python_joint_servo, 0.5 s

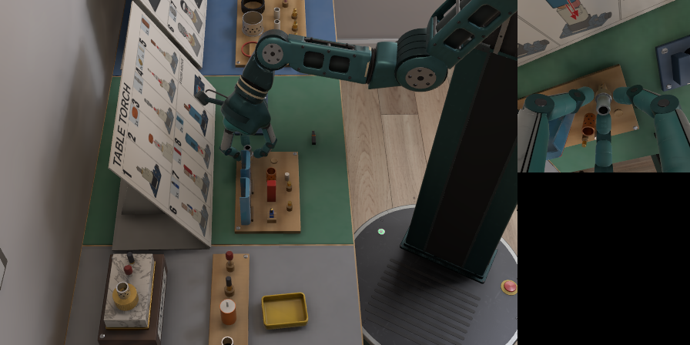R joints 70 21 75 31 -70 127, 289 -417 60, 0 0 -100, -93 36 0, 27, tips 0 -22 153, 19 11 152, -19 11 152. Torso joints 822. Base. Camera 1082 65 1209, -52 -30 -80, -48 88 -1
arm.servo_j([1.220, 0.359, 1.311, 0.542, -1.216, 2.219])
arm.gripper.move(0.027)
arm.move_thumb(0.000, -0.022, 0.153)
arm.move_index(0.019, 0.011, 0.152)
arm.move_middle(-0.019, 0.011, 0.152)
torso.move(0.822)
base.move(0.000, 0.000, 0.000)

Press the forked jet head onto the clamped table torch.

arm.servo_j([1.220, 0.358, 1.312, 0.542, -1.216, 2.220])
arm.gripper.move(0.015)
arm.move_thumb(0.000, -0.014, 0.153)
arm.move_index(0.012, 0.007, 0.152)
arm.move_middle(-0.013, 0.008, 0.152)
